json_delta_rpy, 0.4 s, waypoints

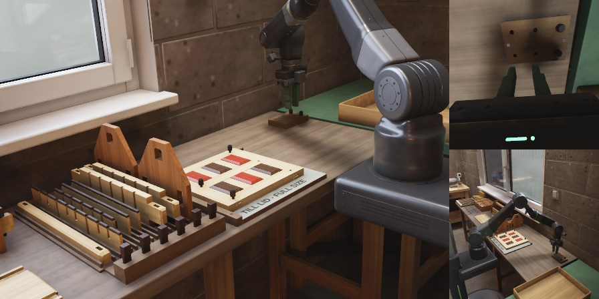R 616 -305 877, -1 1 -100, 0 -100 -1, 26. Base. Camera -434 1043 1359, 67 -66 -35, -71 -70 -6

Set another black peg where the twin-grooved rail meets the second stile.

{"arm": {"position": {"x": 11.4, "y": -66.8, "z": -1.4}, "rotation": {"roll": -0.1, "pitch": -0.4, "yaw": 0.6}}, "base": {"forward": -0.2, "left": -0.3, "turn_left": 0.0}}
